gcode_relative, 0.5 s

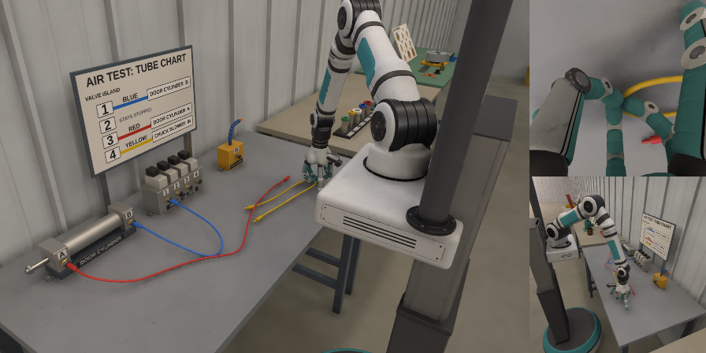R 401 -361 17, 0 1 -100, 96 27 0, 0, tips 0 -5 131, 90 -29 145, 7 9 133, -7 2 130, -95 -31 143. Base. Camera -104 882 771, 44 -75 -49, -85 -52 3

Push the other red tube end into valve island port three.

G91 G1 X-0.2 Y-87.7 Z-11.8 A0.0 B0.0 C0.0 S1.8
